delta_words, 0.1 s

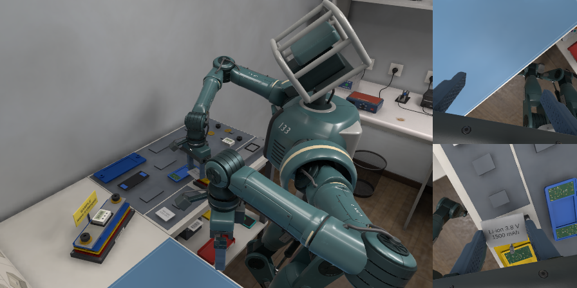R -62 749 990, -1 100 0, -65 0 76, 59. L 22 589 515, 0 100 0, 8 0 100, 110. Base. Camera 849, 1 54 84, 100 -2 0

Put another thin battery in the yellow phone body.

R right 14 up 7 away 15 cw 16 close 4 L right 0
